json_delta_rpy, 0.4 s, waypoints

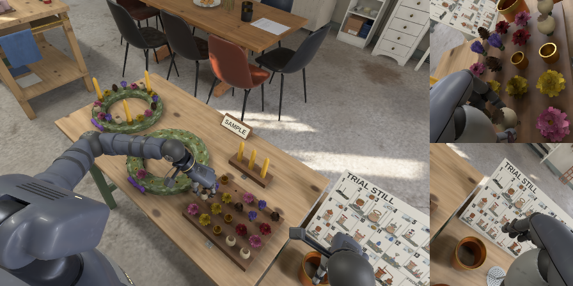R 470 -364 216, 0 0 -100, 100 0 0, 96, tips 15 -12 123, 21 106 124, 4 106 125, -13 107 122, -28 104 102. L 484 52 47, 0 0 -100, -48 88 0, 15, tips 15 -25 124, 16 -67 125, 7 -44 69, -10 -40 61, -21 -40 55. Base. Camera 104 -287 869, 53 42 -73, 65 -76 4

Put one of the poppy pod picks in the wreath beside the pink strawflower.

{"right": {"position": {"x": -0.1, "y": 0.0, "z": 0.0}}, "left": {"position": {"x": -8.6, "y": 34.6, "z": 65.0}, "rotation": {"roll": -0.2, "pitch": 0.2, "yaw": 0.9}, "grip": 0.00, "thumb": {"thumb_x": 0.6, "thumb_y": -7.3, "thumb_z": -1.6}, "index": {"index_x": 0.8, "index_y": 7.5, "index_z": -1.6}, "middle": {"middle_x": 0.0, "middle_y": 0.0, "middle_z": -3.4}, "ring": {"ring_x": 0.0, "ring_y": 0.0, "ring_z": -3.4}, "little": {"little_x": -0.3, "little_y": -0.4, "little_z": -2.8}}, "base": {"forward": 0.1, "left": 0.0, "turn_left": 0.0}}
